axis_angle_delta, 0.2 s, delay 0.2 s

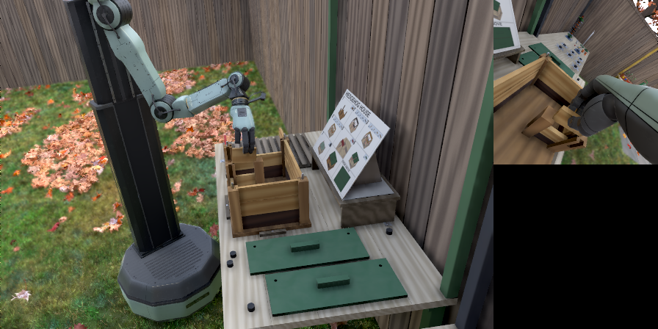R 525 244 238, 1 -11 -99, 86 -51 7, 6, tips 20 44 148, 31 69 150, 9 69 149, -13 51 67. Base. Camera 1602 -486 897, -72 48 -49, 60 80 -9

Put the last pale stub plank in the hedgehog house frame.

position: -0.2 -0.4 -0.9; rotation: 0.87 -0.49 0.00 4.6; gripper: 0.0; thumb: 0.4 2.9 -1.2; index: -0.3 -1.5 -0.6; middle: -0.1 -1.4 -0.7; ring: 0.0 -0.1 0.1
base: 0.0 0.0 0.0
